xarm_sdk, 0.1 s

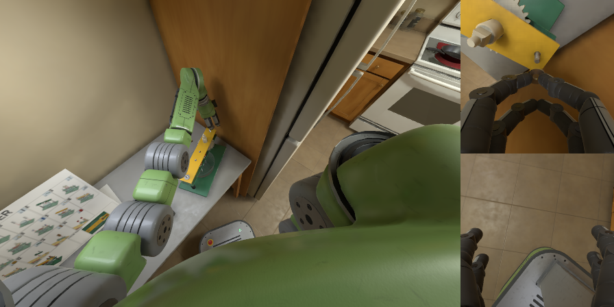R -172 -260 566, -40 -25 -88, -64 76 8, 126, tips 18 -74 147, 18 74 147, -18 74 147, -18 -74 147. L 601 -125 1070, -4 -23 -97, 99 -15 -1, 6, tips 18 8 147, 18 -14 147, -18 -6 146, -18 6 146. Base. Head -20 60. Camera 95 -24 1660, 47 -17 -87, -34 -94 0
right.set_servo_cartesian([-171.6, -260.4, 565.9, 174.7, -27.8, -137.3])
right.set_gripper_position(850)
right.move_thumb(18.4, -73.9, 146.7)
right.move_index(18.4, 73.7, 146.7)
right.move_middle(-18.4, 73.7, 146.7)
right.move_ring(-18.4, -73.7, 146.7)
left.set_servo_cartesian([601.4, -124.8, 1070.2, -179.5, 13.8, 81.8])
left.set_gripper_position(39)
left.move_thumb(18.3, 8.0, 147.1)
left.move_index(18.4, -13.8, 147.3)
left.move_middle(-18.4, -5.5, 146.3)
left.move_ring(-18.4, 6.4, 146.2)
base.move(0.0, 0.0, 0.0)
head.move(-20.0, 60.1)

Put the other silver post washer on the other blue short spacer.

right.set_servo_cartesian([-171.7, -260.3, 566.0, 174.7, -27.8, -137.3])
right.move_index(18.4, 73.6, 146.7)
right.move_middle(-18.4, 73.6, 146.7)
right.move_ring(-18.4, -73.6, 146.7)
left.set_servo_cartesian([602.0, -121.6, 1068.2, -179.6, 14.1, 81.7])
left.set_gripper_position(0)
left.move_thumb(18.3, 1.8, 144.6)
left.move_index(18.4, -3.9, 143.4)
left.move_middle(-18.4, 1.7, 143.2)
left.move_ring(-18.4, -0.5, 143.1)
base.move(0.1, -0.1, 0.0)
